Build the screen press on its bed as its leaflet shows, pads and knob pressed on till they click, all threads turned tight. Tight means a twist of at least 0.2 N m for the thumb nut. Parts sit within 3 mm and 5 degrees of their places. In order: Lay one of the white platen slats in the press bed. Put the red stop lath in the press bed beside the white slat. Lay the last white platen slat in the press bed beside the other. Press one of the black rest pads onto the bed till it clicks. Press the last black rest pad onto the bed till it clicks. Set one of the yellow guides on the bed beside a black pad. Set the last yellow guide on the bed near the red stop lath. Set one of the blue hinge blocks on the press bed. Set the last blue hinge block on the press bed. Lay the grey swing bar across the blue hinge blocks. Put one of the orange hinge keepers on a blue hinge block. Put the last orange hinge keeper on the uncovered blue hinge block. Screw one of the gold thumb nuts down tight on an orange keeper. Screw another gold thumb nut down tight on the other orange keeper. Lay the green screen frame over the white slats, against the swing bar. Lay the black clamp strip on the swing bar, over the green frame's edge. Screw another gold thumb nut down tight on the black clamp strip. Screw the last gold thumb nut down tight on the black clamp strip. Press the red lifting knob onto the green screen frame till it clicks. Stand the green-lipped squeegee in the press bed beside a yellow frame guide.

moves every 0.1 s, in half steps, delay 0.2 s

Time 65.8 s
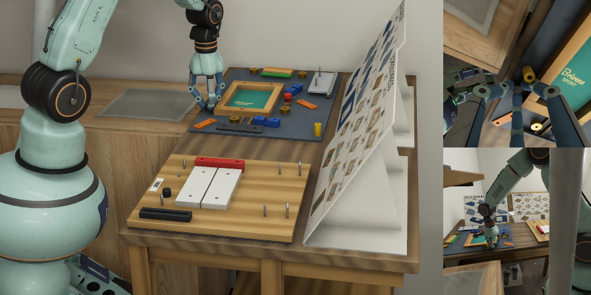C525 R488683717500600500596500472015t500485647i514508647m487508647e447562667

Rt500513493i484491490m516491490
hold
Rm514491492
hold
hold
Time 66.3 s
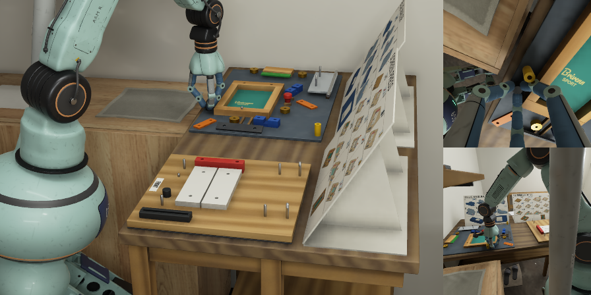C525 R488683717500600500596500472012t500487646i513507646m488507645e447562667

R500488500
R500476500
R500464500
R500454497500498500500
R497438483500490500500
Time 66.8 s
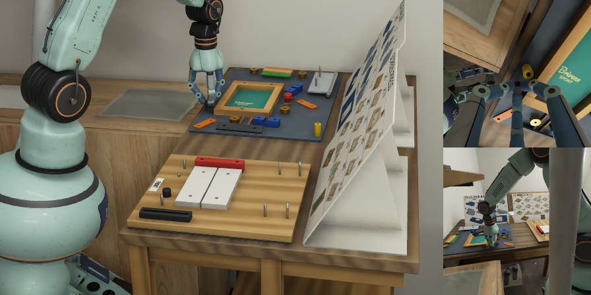C525 R488680717500600500596500472012t500487646i512507646m488507646e446561665

R495428462500478500500
R492450425500454500500
R487482395498434499500i485491491m515492491
R485496379497426500500
R485500376499422502500
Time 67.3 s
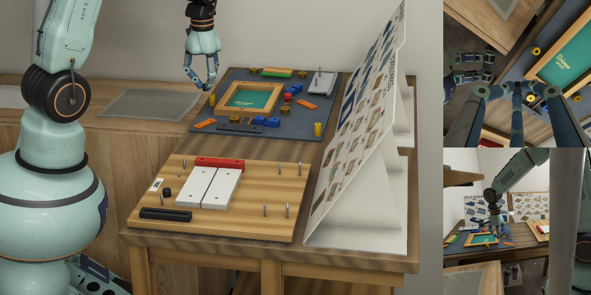C525 R487665705500600501600500498012t500487646i512507646m488507646e438555654

R485502376499422502500
R486502375497422500500
R485500376497422500500
R485500376497422500500
R486500375497422500500
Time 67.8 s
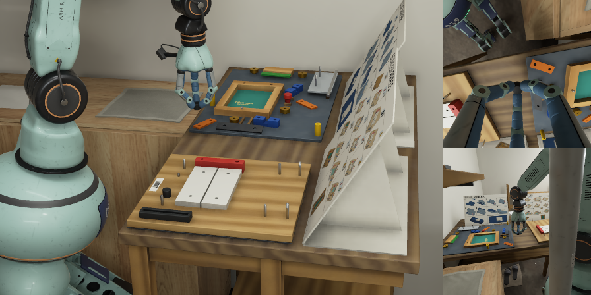C525 R482665672500600501576499565012t500487646i513507646m488507645e423550640

R486502375497422500500
R485502376497422500500
R486500375497422500500
R486500375497424500500
R486506382497428500500
